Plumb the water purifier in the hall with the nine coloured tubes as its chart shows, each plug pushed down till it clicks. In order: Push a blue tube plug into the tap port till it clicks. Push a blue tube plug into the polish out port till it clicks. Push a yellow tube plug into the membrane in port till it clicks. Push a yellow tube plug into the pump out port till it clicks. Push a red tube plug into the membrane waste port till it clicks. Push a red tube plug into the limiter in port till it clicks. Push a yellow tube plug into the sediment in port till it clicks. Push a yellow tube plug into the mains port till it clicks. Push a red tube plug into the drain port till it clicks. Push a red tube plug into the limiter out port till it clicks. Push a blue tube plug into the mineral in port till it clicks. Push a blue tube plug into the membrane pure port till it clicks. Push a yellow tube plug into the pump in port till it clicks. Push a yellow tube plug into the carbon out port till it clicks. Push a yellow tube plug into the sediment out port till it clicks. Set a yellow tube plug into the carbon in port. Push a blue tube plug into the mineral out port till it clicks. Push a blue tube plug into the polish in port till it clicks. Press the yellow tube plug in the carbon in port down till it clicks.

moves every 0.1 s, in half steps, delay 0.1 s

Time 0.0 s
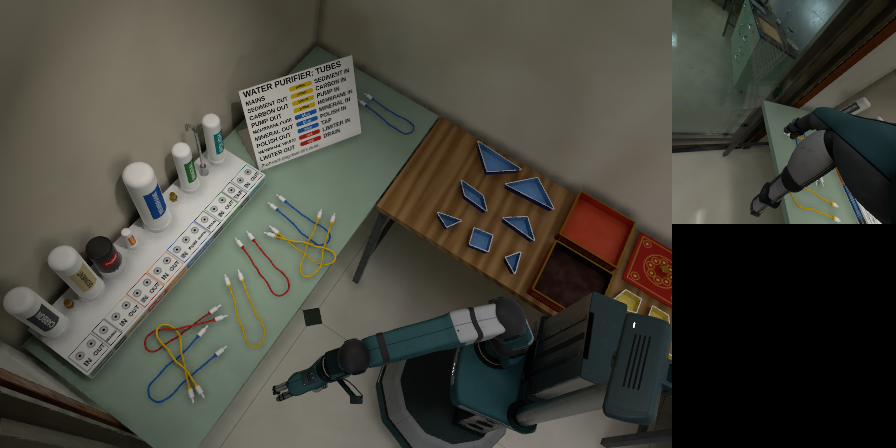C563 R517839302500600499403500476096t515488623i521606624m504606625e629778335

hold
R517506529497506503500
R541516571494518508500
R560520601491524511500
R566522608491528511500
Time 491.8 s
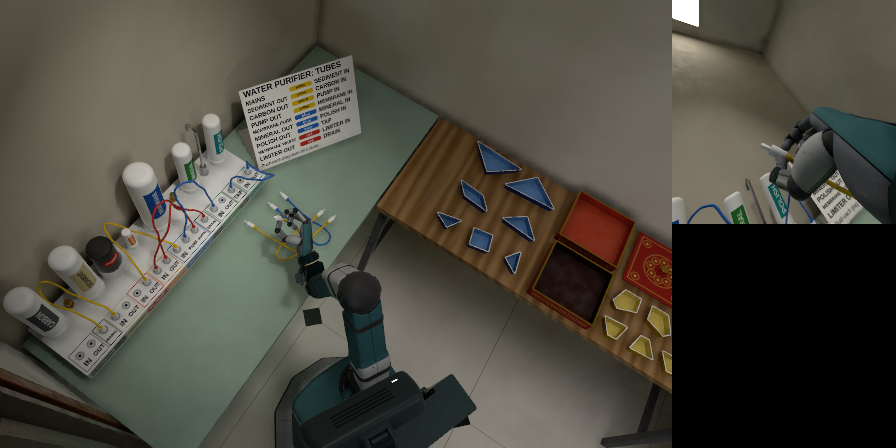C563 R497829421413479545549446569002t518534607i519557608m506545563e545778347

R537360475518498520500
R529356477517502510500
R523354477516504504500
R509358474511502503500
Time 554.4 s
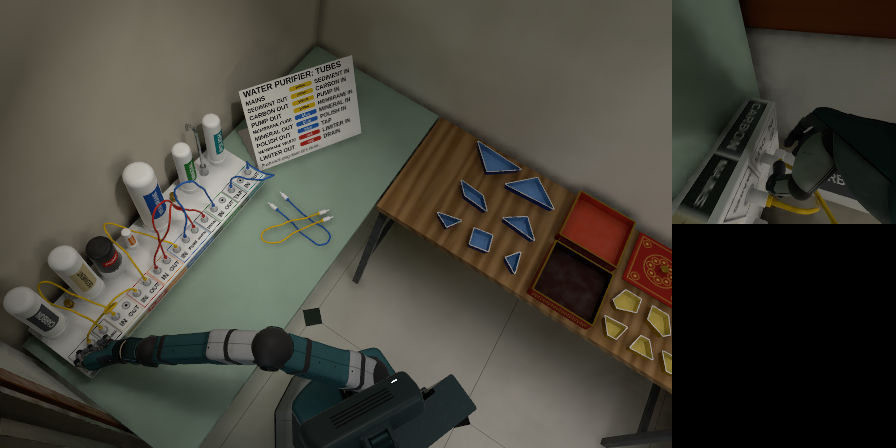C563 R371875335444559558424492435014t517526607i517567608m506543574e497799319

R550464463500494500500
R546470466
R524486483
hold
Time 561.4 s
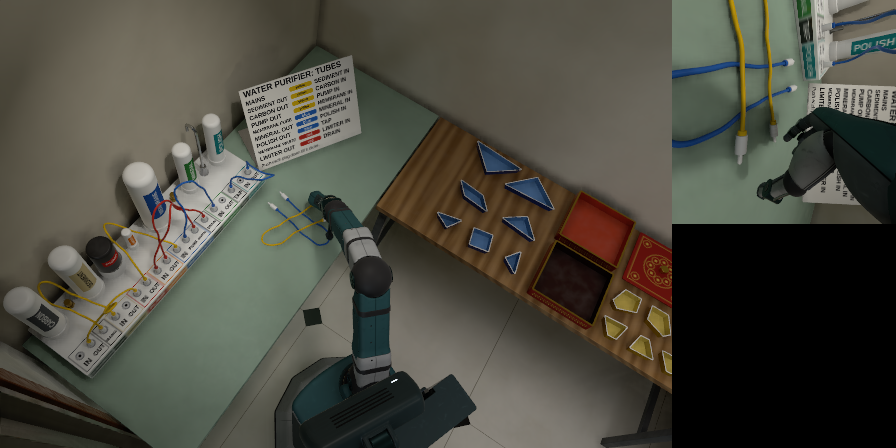C563 R535883464544578544417516554049t515503624i515590625m506543574e553782359

R468496503510496505500
R470500503512496505500
R468502503512496505500
R466506504512496505500
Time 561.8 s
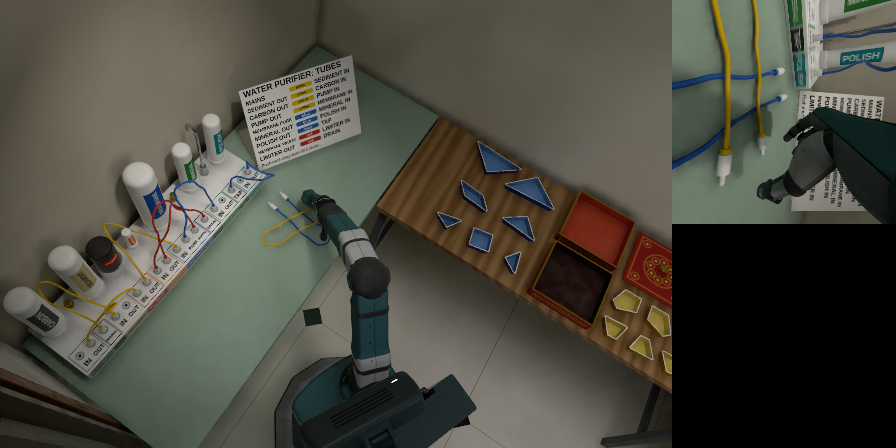C563 R528881465539576552415508553049t515503624i515590625m506543574e550782358

R468508503512496505500
R480506502
hold
R498500499
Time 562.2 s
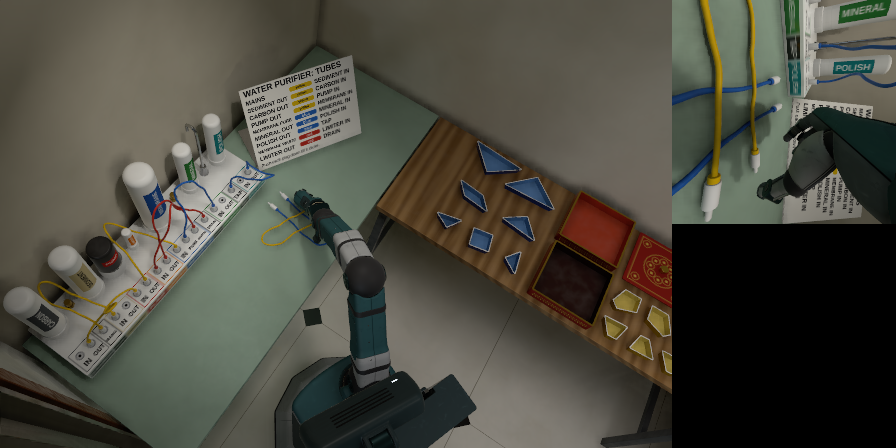C563 R523882466536573558414502551049t515503624i515590625m506543574e549783359

hold
hold
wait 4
R501500502t501505496i500492490
Rt501511488i501488482
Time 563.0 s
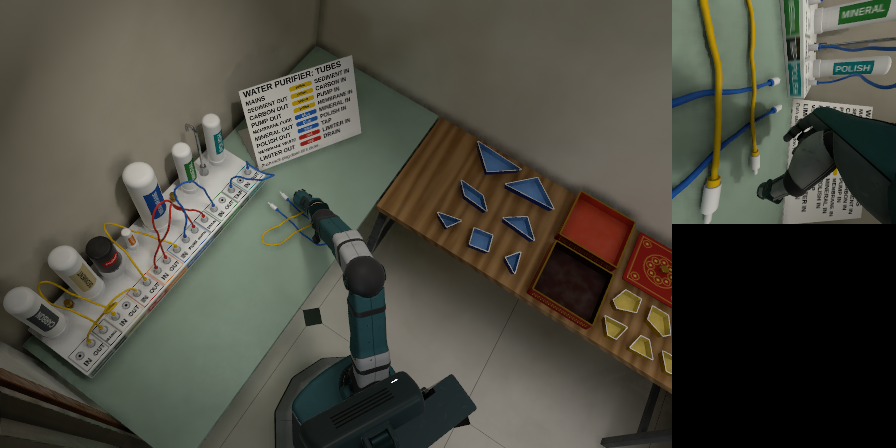C563 R522882466536573558414502551049t515503624i515590625m506543574e549783359

Rt500512483i501490484
Rt500509486i501491491
Rt501509492i502490498
Rt501509497i501495500
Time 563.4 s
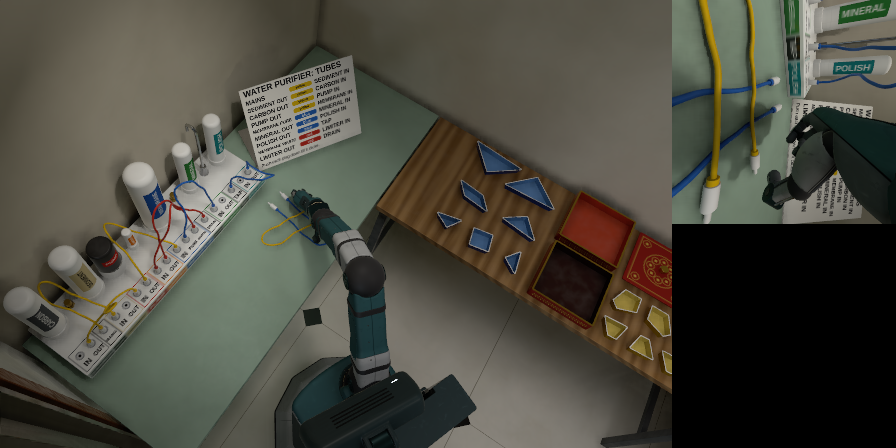C563 R522882466536573558414502551029t516516609i516577608m506543574e549783359

Rt501505499i501495500
Ri500497500
hold
Rt500501500
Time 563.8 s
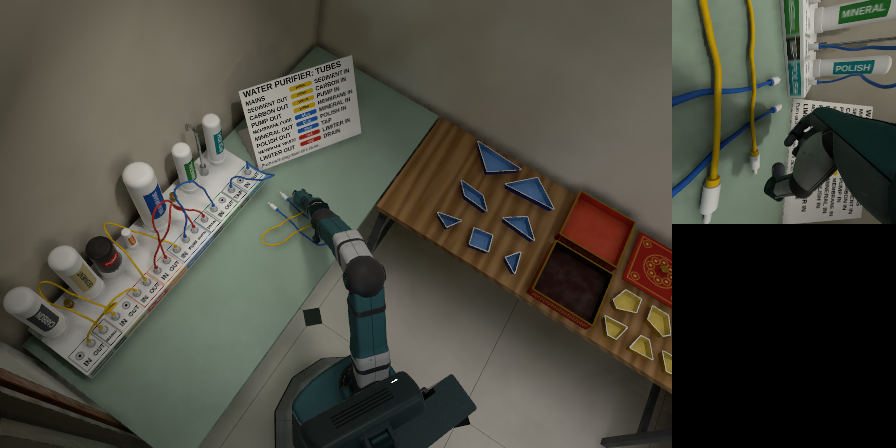C563 R522882466536573558414502551018t517523606i517569608m506543574e549783359

Rt500499500i500499500
Rt500503499i501496499m500500498
Rt500501500i500499500m500501500
Rt500505499i500497499m500500498
Rt500501500i499502500m500500501
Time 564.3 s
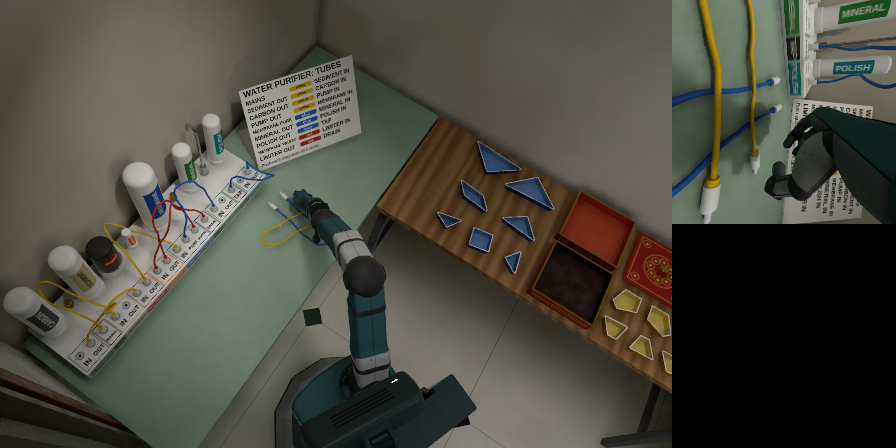C563 R522882466536573558414502551014t517525606i518565607m506543573e549783359

hold
R500502500
hold
R502502501
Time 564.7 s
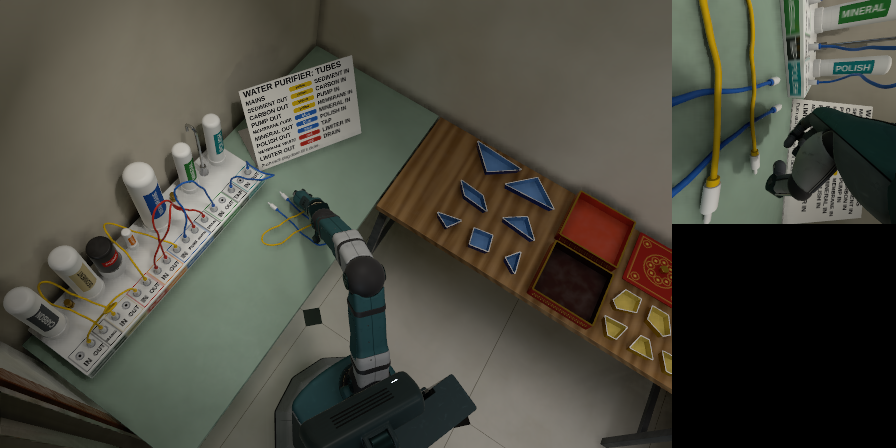C563 R522882466536573558414502551014t517526606i517567607m506543574e549783359

R502502501
R502504501
R501506502
R503510503
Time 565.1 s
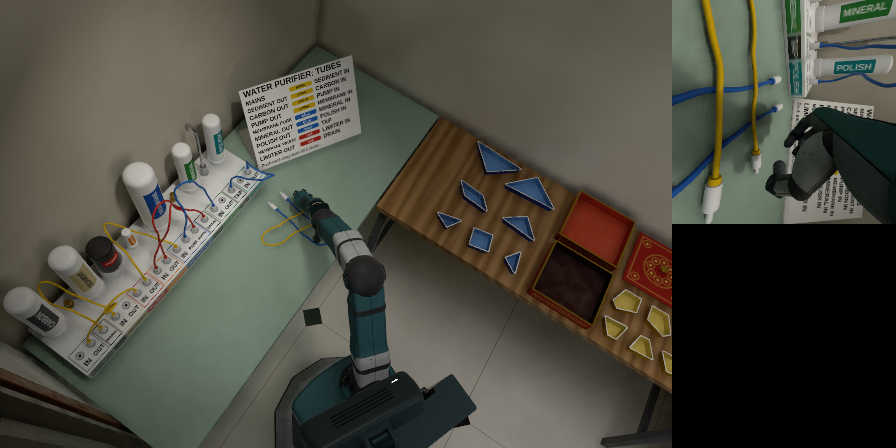C563 R523883467536573558414502551014t517526606i517567607m506543574e549784360

R504512505501502502500
R505514505
R505516505
R505516505
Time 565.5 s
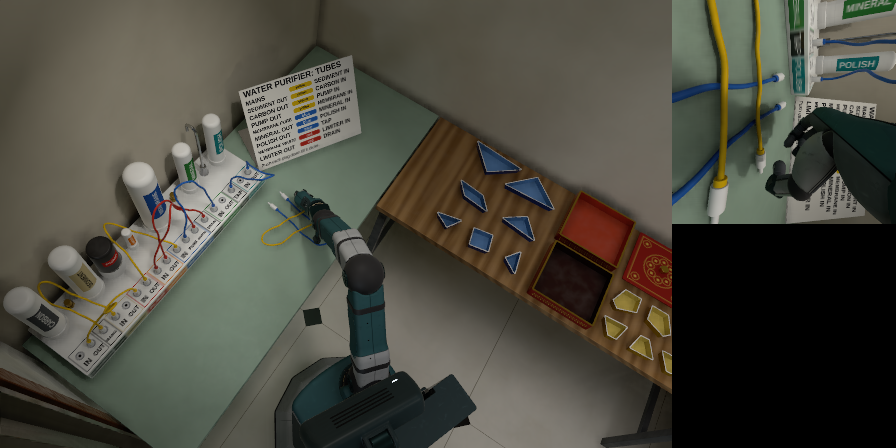C563 R523885468536573557415501552014t517526606i517567607m506543574e549785362

R504514505500500500500
R503512503
R505514503500500500500
R505516503
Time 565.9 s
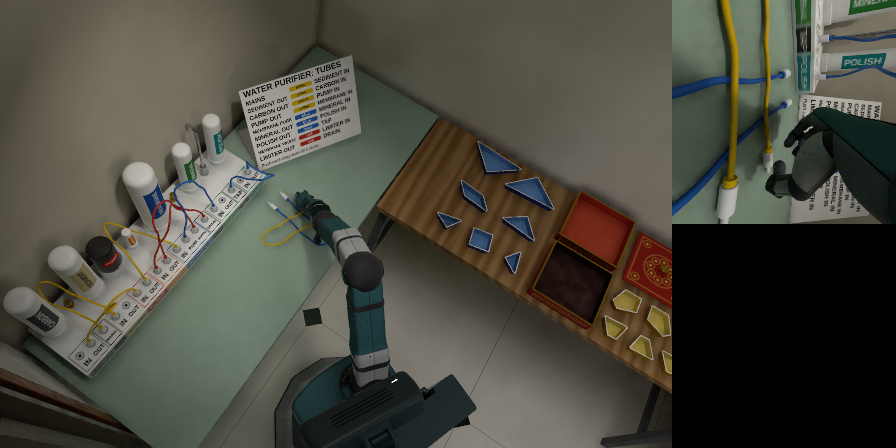C563 R524888468537573557415502553014t517526606i517567607m506543574e548787364

R505514505500502500500
R504512505
R503514503
R503516503
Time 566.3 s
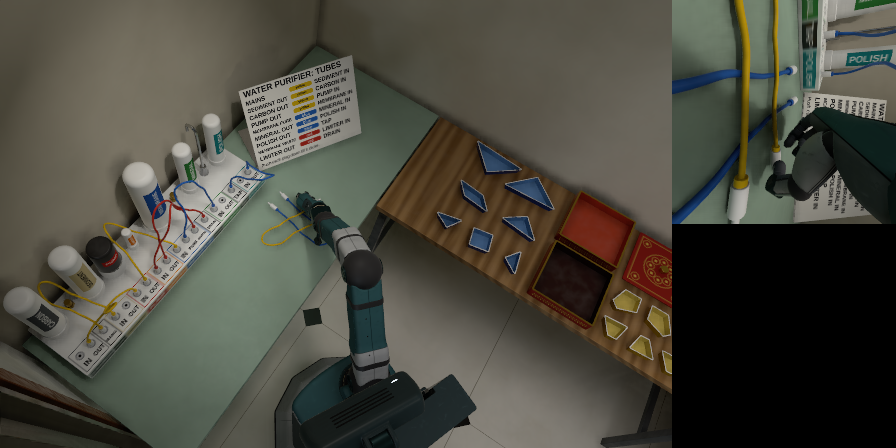C563 R525892469537573557415502553014t517526606i517567607m506543574e548788366

R505514503
R502510501
hold
hold
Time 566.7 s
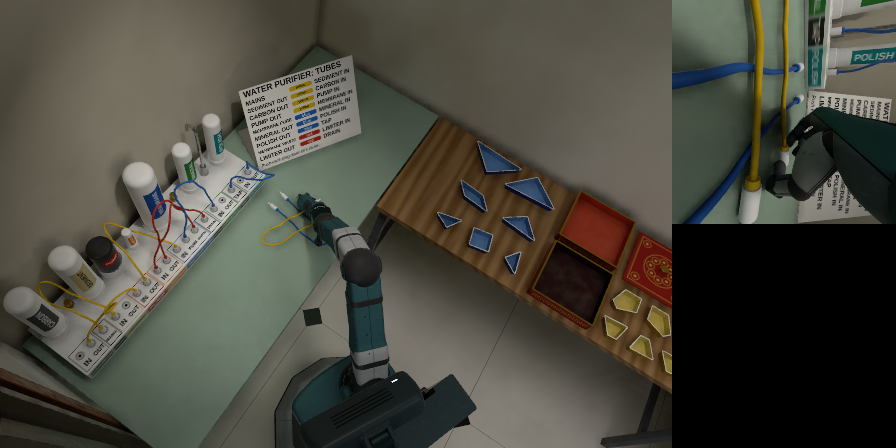C563 R526895470538573557416502554014t517526606i517567607m506543574e548790367

hold
Rt501504501i501496501
hold
Rt501504500i501495500
R502502499t500503500i500495500
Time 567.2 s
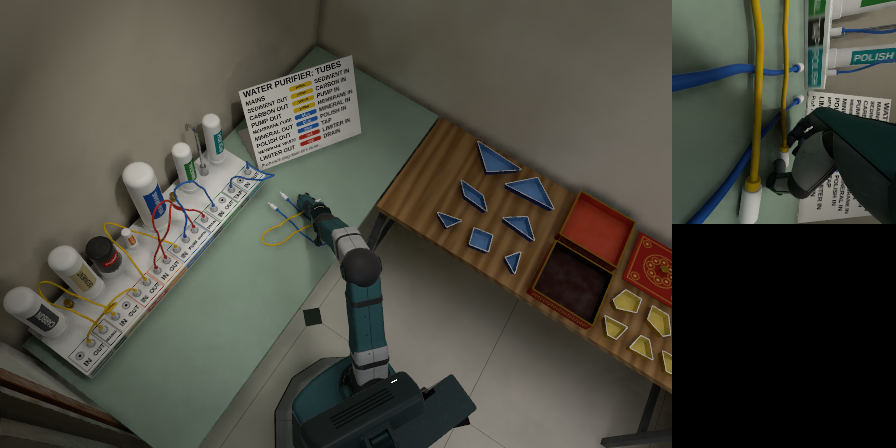C563 R526894470538573557416502554010t518529607i518564608m506543574e548790367

Ri500495500
Rt500498500i501495500
Rt500496500i501495500
Rt500502499i500497499
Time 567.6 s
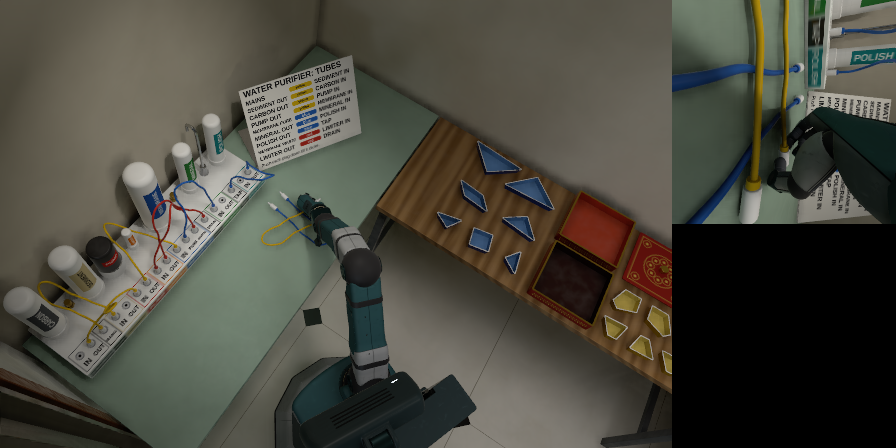C563 R526894470538573557416502554006t518530607i518559608m506543574e548790367

Rt501510496i501493496m500500497
Rt501517493i502488492
Rt502516492i503487492m500500497
Rt502517491i502485491m500500497
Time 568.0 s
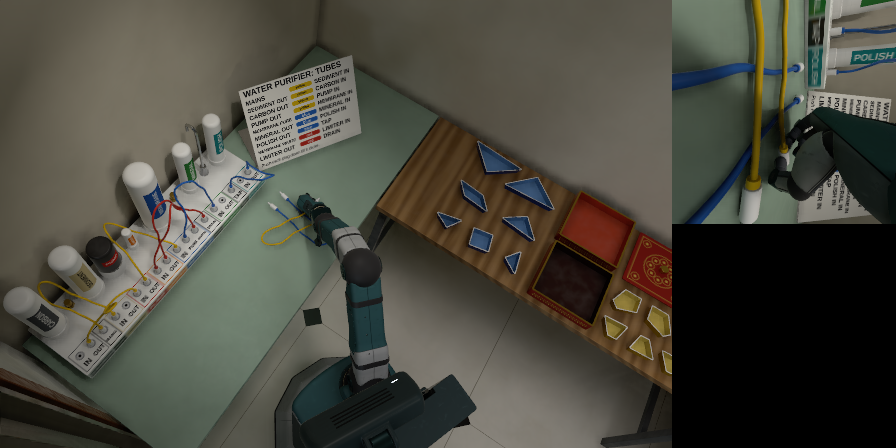C563 R526894470538573557416502554003t517533606i521557607m506544571e548789367

Rm500500497
Rt502514492i502486492m500500497
Rt502515492i503485492m500500497
Rt502515491i502485491m500500497
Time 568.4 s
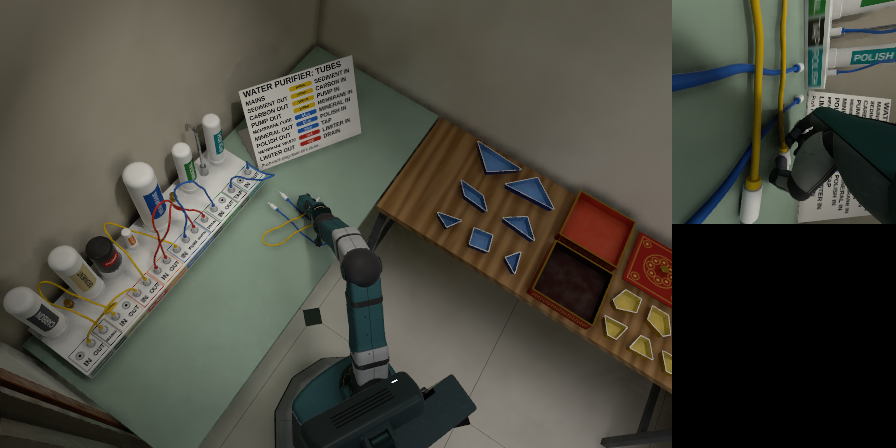C563 R526894470538573557416502554002t518534606i520557607m507544568e548789367

Rm500500497
Rm500500497
hold
hold
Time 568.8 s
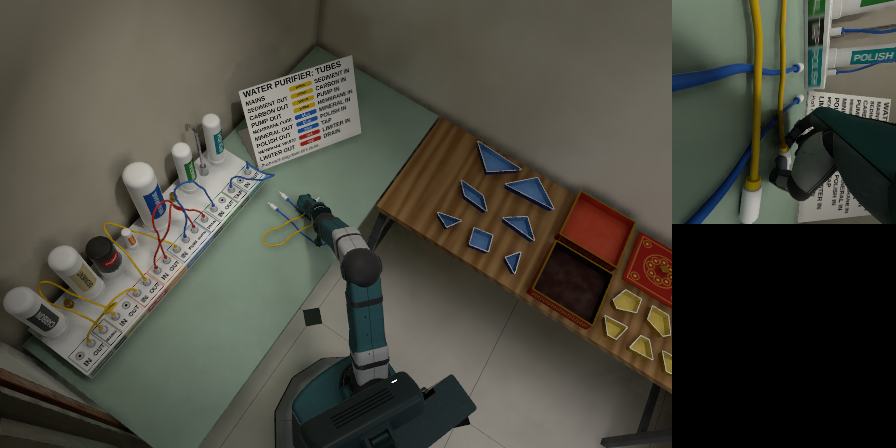C563 R526894470538573557416502554002t518534606i520558607m507544564e548790367

Rm500501499
hold
hold
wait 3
Rm499498504
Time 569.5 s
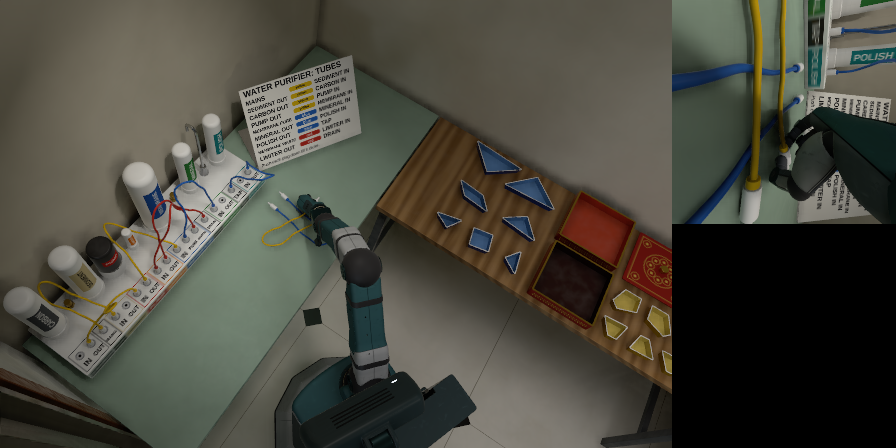C563 R526894470538573557416502554003t518534606i520558607m507545563e548790367

Rm499499506
Rm499499506
Rm500498505
Rm500497504
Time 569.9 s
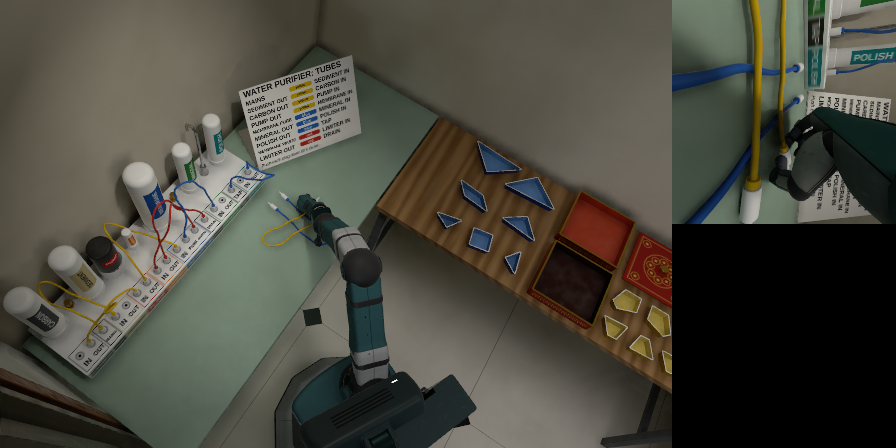C563 R526894470538573557416502554002t518534606i520558607m505543569e548790367

Rm500497503
Rm500497504
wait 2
Rm500498504
Rm500498504
Rm500498504
Rm500498504
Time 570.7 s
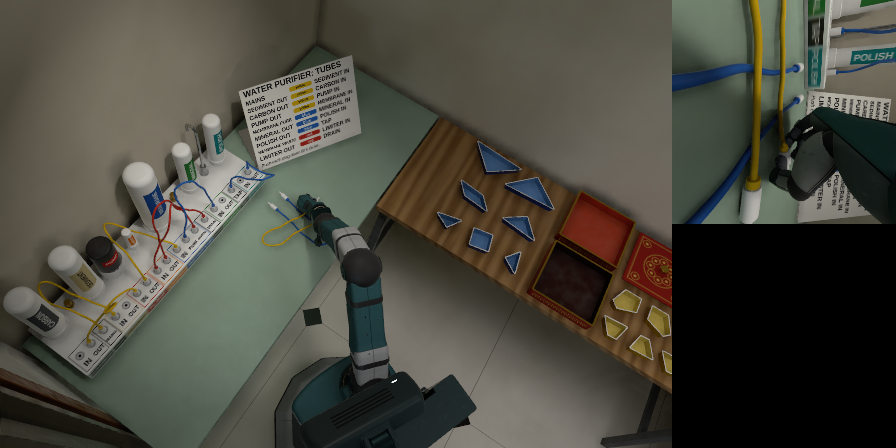C563 R526894470538573557416502554000t518534606i520558607m506536578e548790367

Rm500498504
Rm500499504
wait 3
R501498502
R501490502502500501500
R502476499514500504500
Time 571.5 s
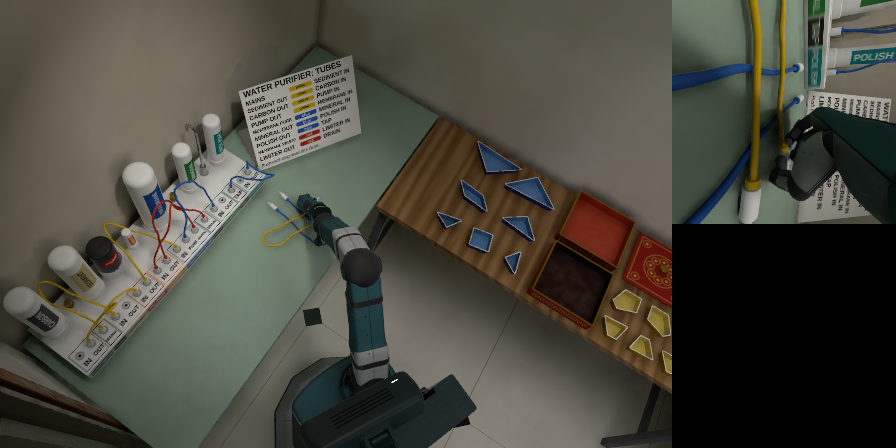C563 R526894470537573557416501554000t518534606i520558607m506535584e548789367

R501464498527500507500
R501456496536500508500
R496450499540498509500
R489438505547498511500
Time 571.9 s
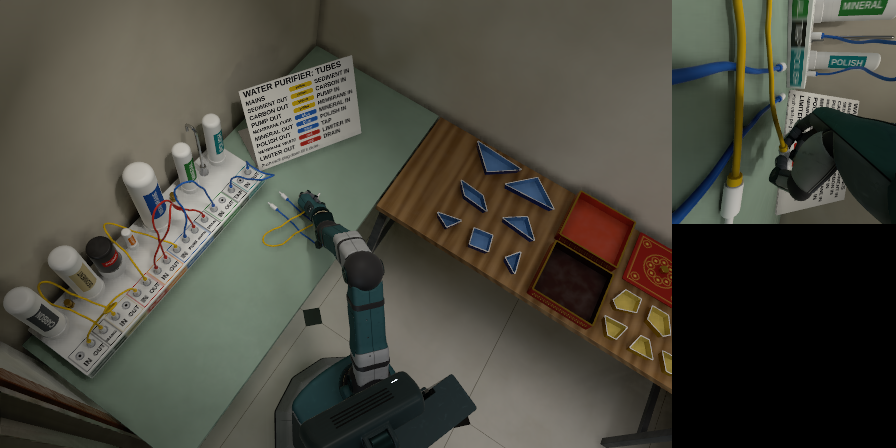C563 R526884470533560573416483551000t518534606i520558607m506535584e549787364

R480430510551496512500
R477420513557496511500
R477410513561496510500
R477404513562496507500
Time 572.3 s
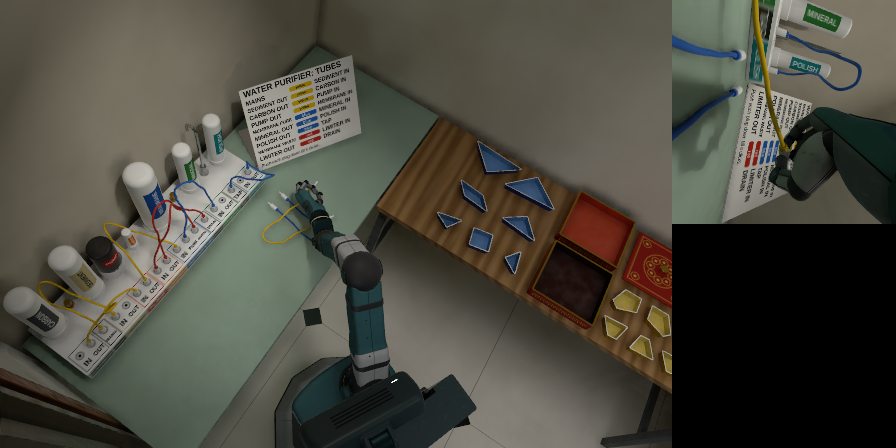C563 R522868473528533590417461540000t518534606i520558607m506535584e548787364

R478396510562498505500
R486384508560502499500
R493372504555506495500
R496360501550508492500
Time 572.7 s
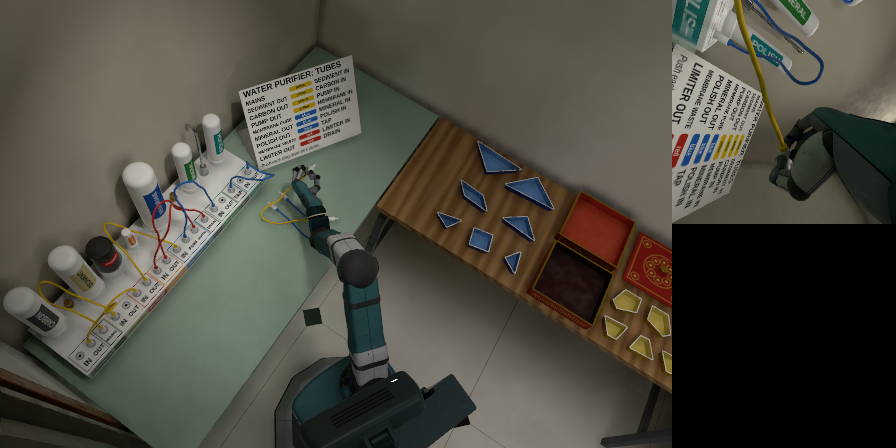C563 R518844475527493596417447520000t518534606i520558607m506535584e546789366

R496356501543510492500
R498354501532508497500
R499362498523504502500
R501412496513500502500
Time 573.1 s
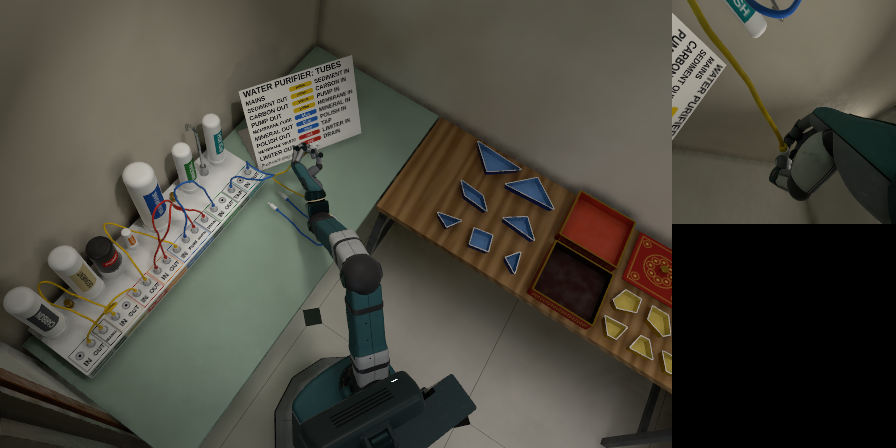C563 R518812475532466589416446510000t518534606i520558607m506535584e547785361

R499470498
R498498501
hold
hold
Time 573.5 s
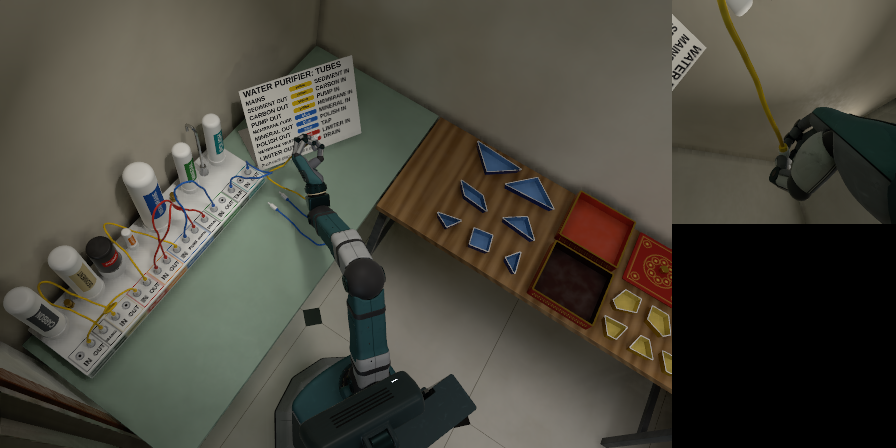C563 R518805474533464587417445508000t518534606i520558607m506535584e548782357

hold
R501502502
R501502502
hold
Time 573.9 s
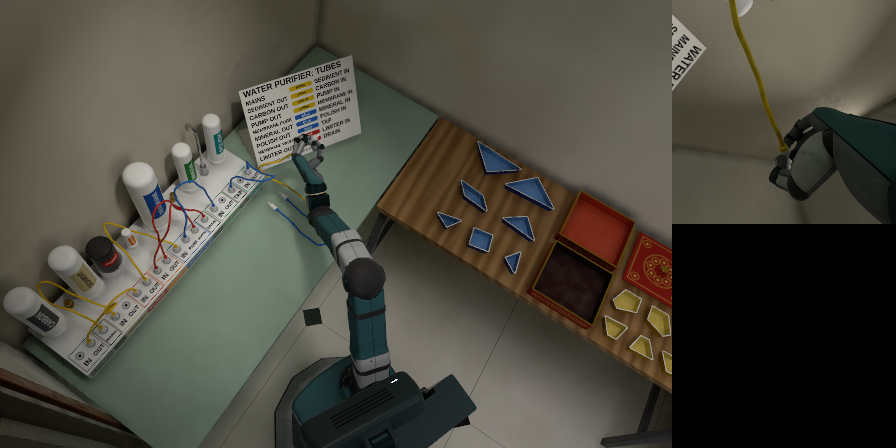C563 R518805475533464587417445508000t518534606i520558607m506535584e548782358

R500500500
hold
hold
R502438493505498503500
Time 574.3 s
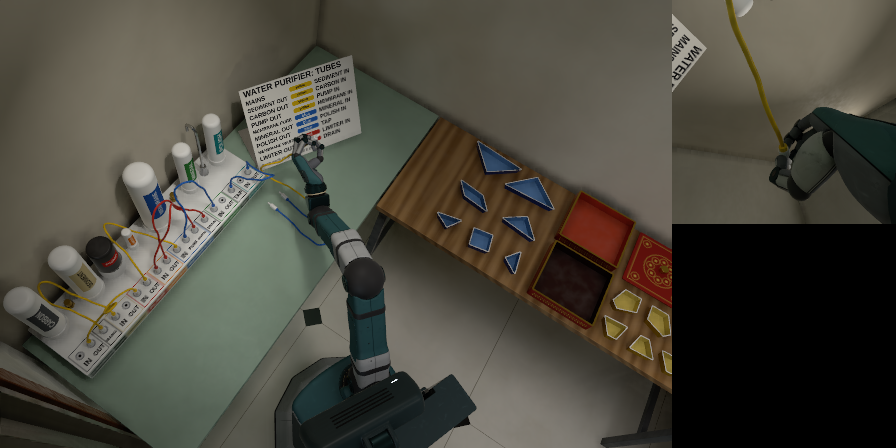C563 R518805475533464587417445508000t518534606i520558607m506535584e548783358

R502378485508496506500
R493354469508494506500
R477366457507492504500
R450394433505486503500m500499504
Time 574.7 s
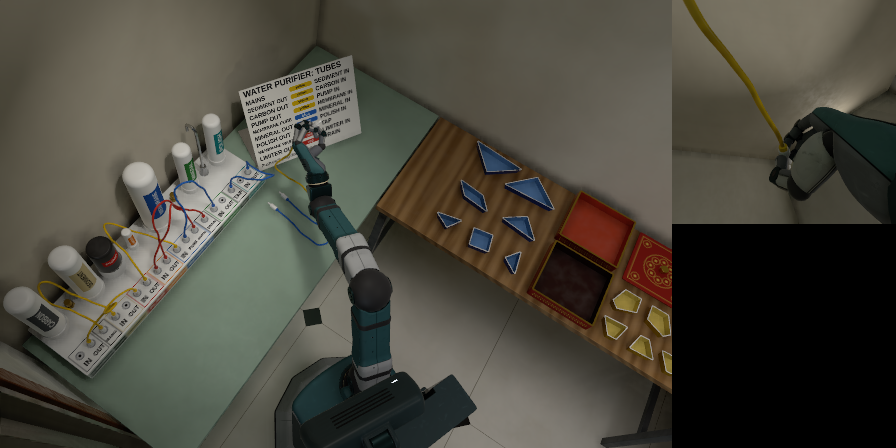C563 R517781470531460586419442503000t518534606i520558607m506535584e551777349

R428428410502480501500
R418462388502478501500m500499504
R419488378500476500500m500500505
R420498373500474500500m500500506
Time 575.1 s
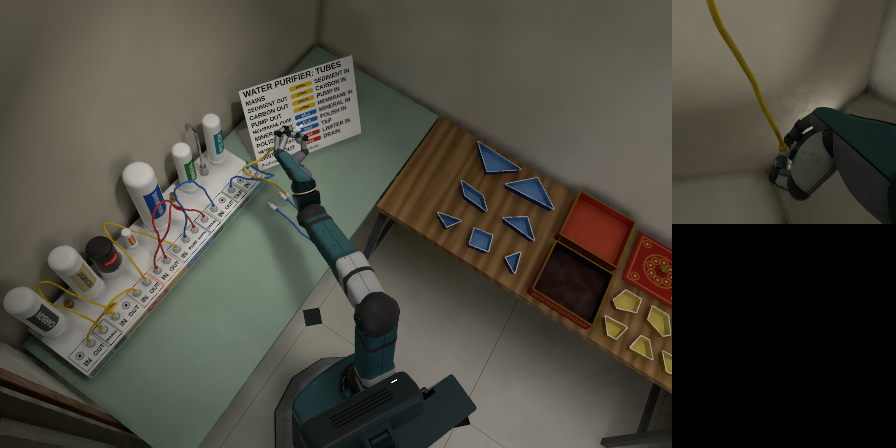C563 R502768450520459589420441490000t518534606i520558608m506533586e553772333

R419500371500472500500m500502507
R417502372500470500500
R419502371500470500500
R417502370502468499500
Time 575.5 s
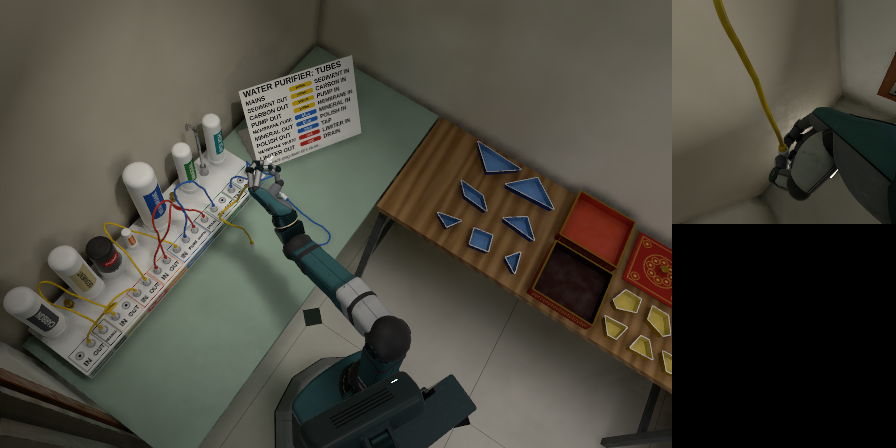C563 R483768420499459591424441473000t518534606i520558608m506532588e560769316

R417500370502468499500
R417500370500466500500
R419502369500464500500
R417502370500464500500
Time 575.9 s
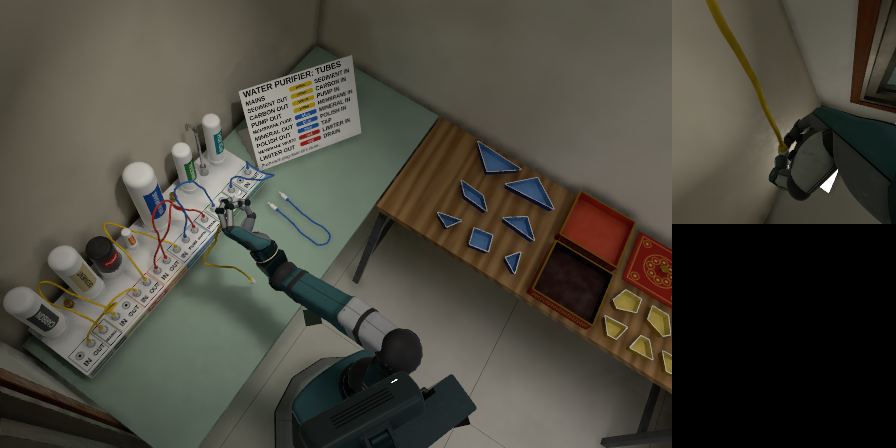C563 R468768397480459589432441457000t518534606i520558608m506532588e564769312

R415502370500464500500
R411502372500464500500
R408506375500466500500
R404512376500466500500
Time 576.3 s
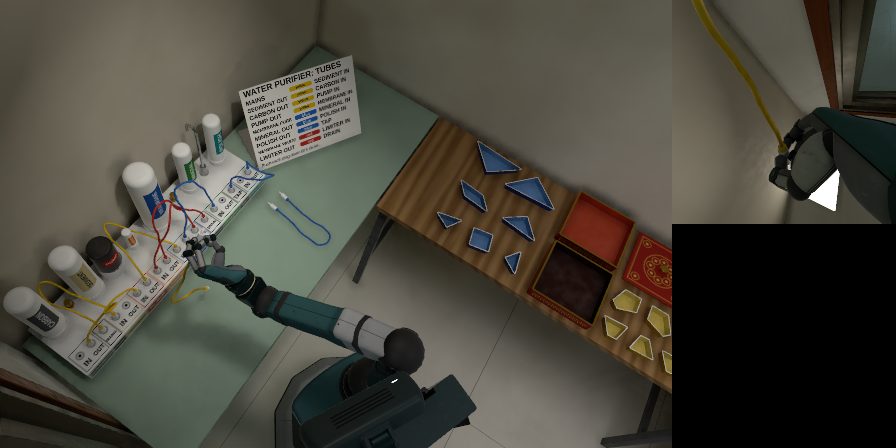C563 R450768371458459581445440442000t518534606i520558608m506532589e565769312

R408522376498464501500
R426544380490462501500
R447572388484460501500
R467594416476458503500
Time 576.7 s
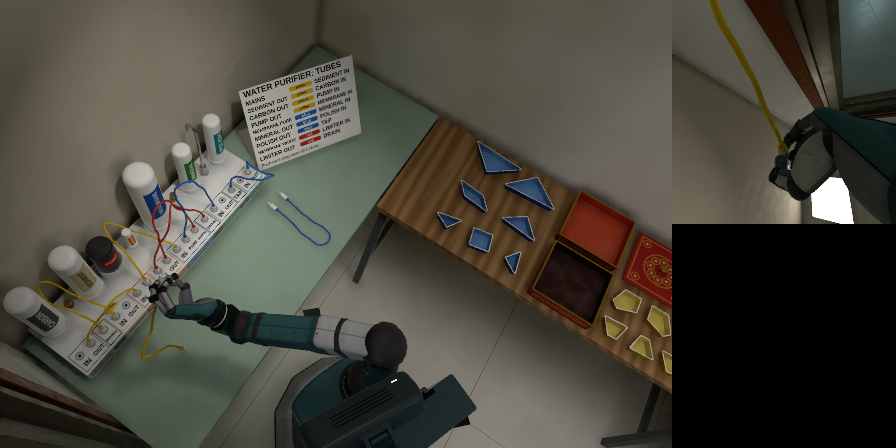C563 R432775348439463570462437433000t518534606i520558608m506532589e556769315

R476606445465458502500
R476594480459462501500
R473576506454464501500
R463562525452466499500
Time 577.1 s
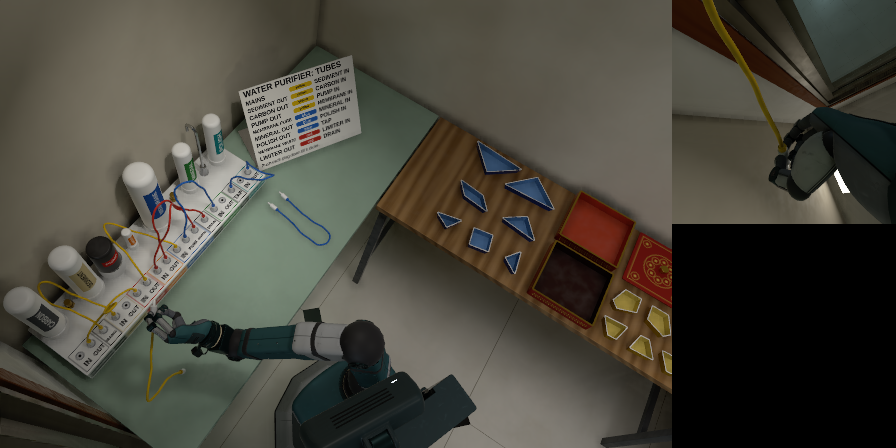C563 R426795339421478557482419444000t518534606i520558608m506532589e544771316

R459552531449468498500
R459550532449468496500
R463550531447470496500
R470550527448472494500
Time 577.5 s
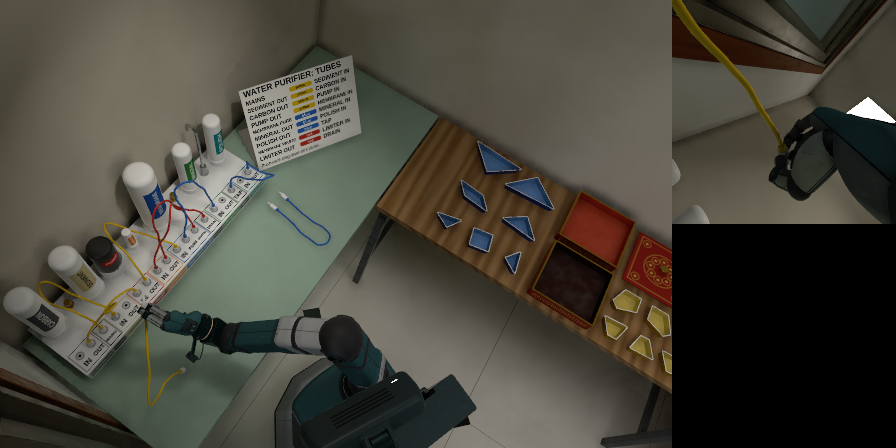C563 R417808344409498541490404474000t518534606i520558608m506532589e534774319

R477552523449474488500
R485550519447478482500
R487548518446480478500
R486548516445484476500
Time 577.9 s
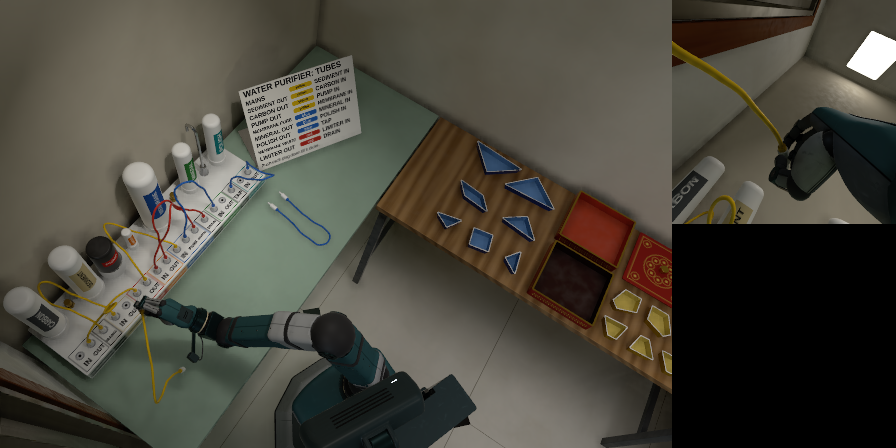C563 R412821348404522518481403515000t518534606i520558608m506532589e530776322

R485548515445488474500
R485550515446492472500
R486552516447496469500
R486554516448498465500
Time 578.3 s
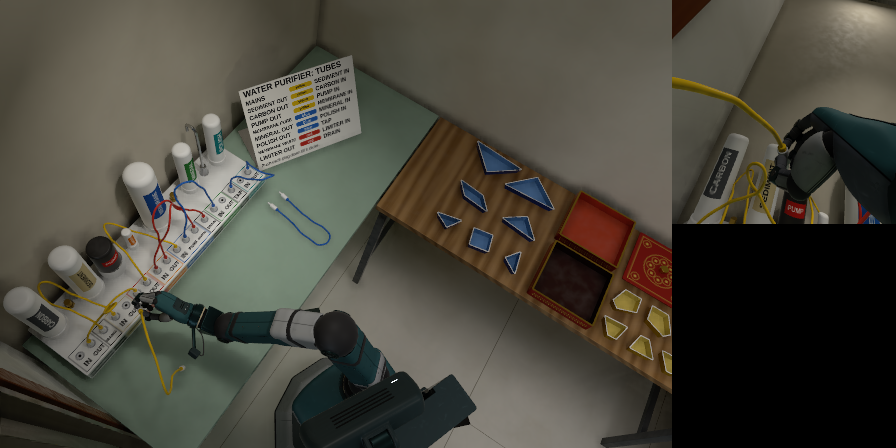C563 R409831350409541500463419545000t518534606i520558608m506532590e531775322

R485556515450502462500
R487558512452506457500
R487562512454508455500
R487562514456510454500
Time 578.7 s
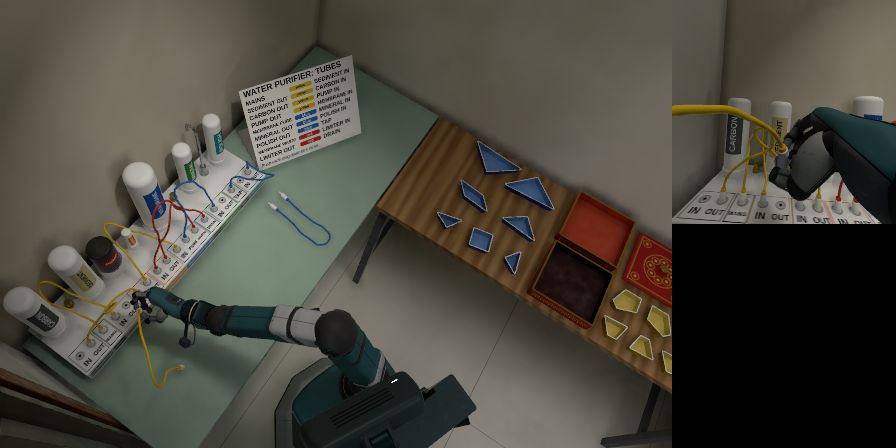C563 R406845352423562482446454570000t518534606i520558608m506533590e531775323

R482568518460512455500
R464576527467514464500
R446580538473514472500
R433572548485512484500
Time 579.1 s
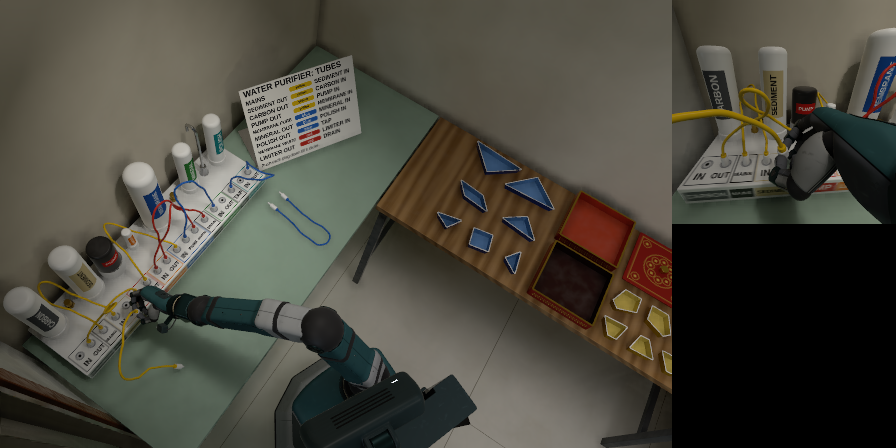C563 R399863356442575468446494584000t518534606i520558608m506533591e519782327

R428558552491508492500
R436548545
R452542537500502500500
R475526522501502502500
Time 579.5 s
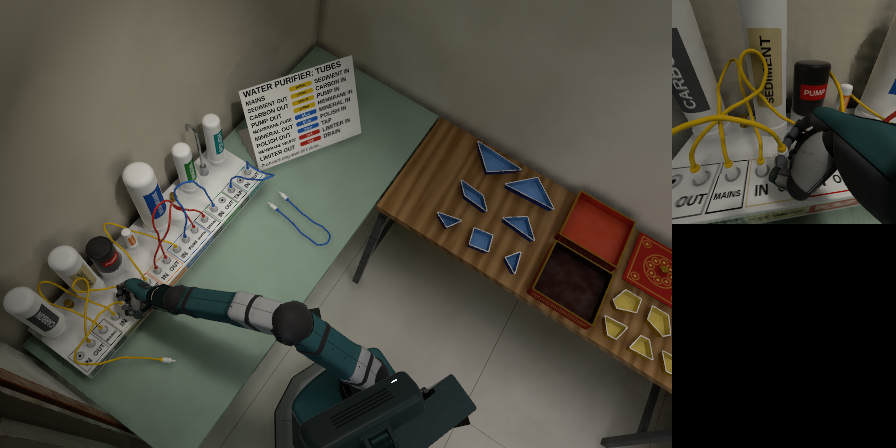C563 R385874365444576468450500586000t518534606i520558608m506533591e505794333

hold
R498502501
R498502499
hold
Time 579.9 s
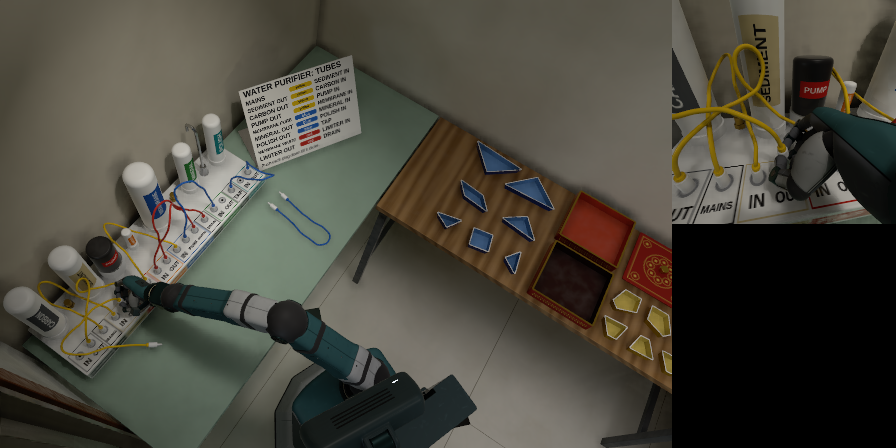C563 R385875367443576468451499587000t518534606i520558608m506533591e504795334

hold
hold
hold
hold
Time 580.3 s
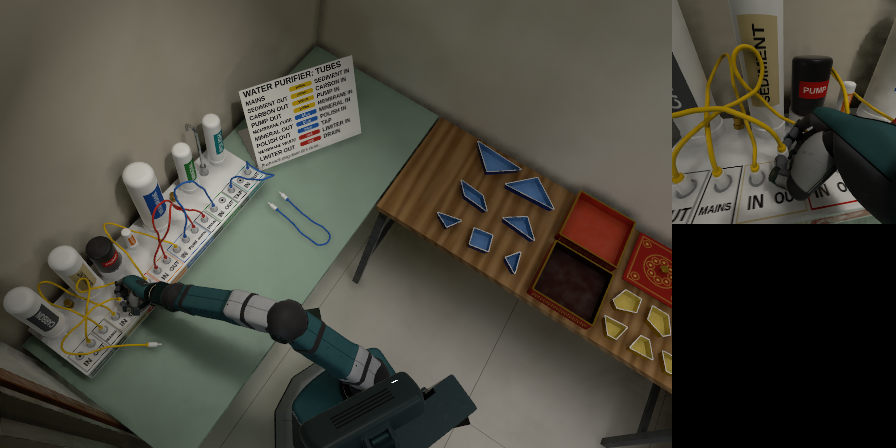C563 R385875367443576468451499587000t518534606i520558608m506533591e504795334

hold
hold
R495508489500498500500
R492514488
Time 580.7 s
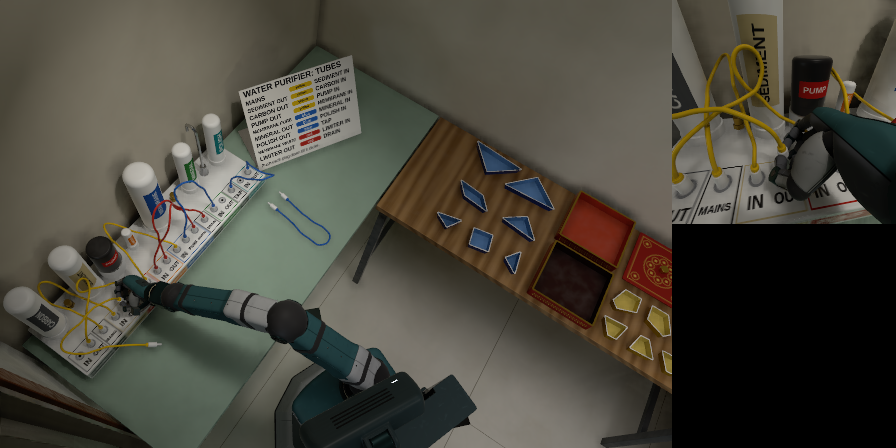C563 R385875367443575468451499587000t518534606i520558608m506533591e504795334

R492514488
R495510489
R497506488
R497506490
